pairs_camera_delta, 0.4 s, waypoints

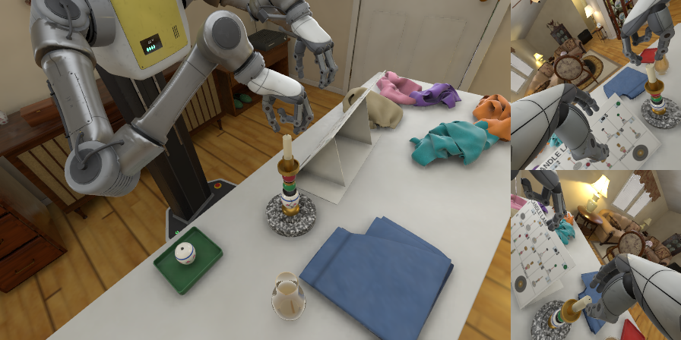R 72 -101 602, 12 70 70, 98 2 -19, 29, tips 15 28 134, 25 73 136, 6 73 136, -11 44 71. L 155 -254 723, 12 70 70, -66 -47 59, 67, tips 12 -9 134, 26 -93 135, 6 -93 135, -11 -44 72. Camera 1492, -12 -70 -70

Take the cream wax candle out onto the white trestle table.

R: position x=+4 y=+22 z=+21 rotation rx=+0.0 ry=+0.0 rz=-0.1 grip=-11 thumb thumb_x=+1 thumb_y=+5 thumb_z=+0 index index_x=+0 index_y=-7 index_z=+0 middle middle_x=+0 middle_y=-5 middle_z=+0 ring ring_x=+0 ring_y=+0 ring_z=-1 | L: position x=+0 y=+1 z=+0 rotation rx=+0.1 ry=+0.0 rz=+0.0 grip=+1 thumb thumb_x=+0 thumb_y=+0 thumb_z=+0 index index_x=+0 index_y=+0 index_z=+0 middle middle_x=+0 middle_y=+0 middle_z=+0 ring ring_x=+0 ring_y=+0 ring_z=+0
